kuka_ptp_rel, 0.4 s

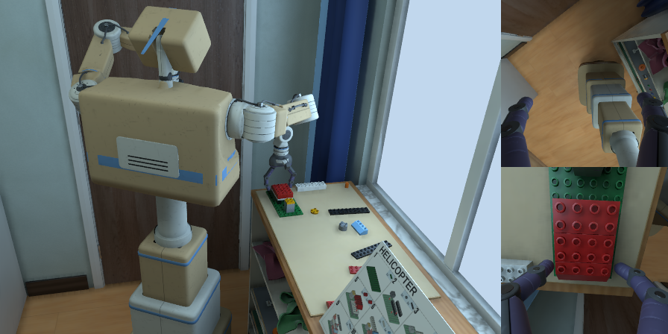R joints 83 19 -114 64 -65 5 15, 449 -258 923, -2 -2 -100, -53 85 -1, 76, tips 0 -47 147, 0 46 147. L joints 121 19 -105 103 -80 27 -98, 374 167 1182, 0 0 -100, 0 -100 0, 126, tips 0 75 146, 0 -74 147. Torso joints 649. Base. Camera -1139 -611 1857, 85 26 -46, 30 -95 3

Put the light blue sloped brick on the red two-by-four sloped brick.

R: PTP_REL {A1 9.04, A2 9.54, A3 -1.97, A4 15.07, A5 -2.16, A6 0.90, A7 -6.11}
R: GRIP(76.5)
R: SET_index({index_x 0.0, index_y 0.0, index_z -0.9})
L: PTP_REL {A1 0.04, A2 0.00, A3 0.05, A4 0.09, A5 -0.02, A6 0.01, A7 0.09}
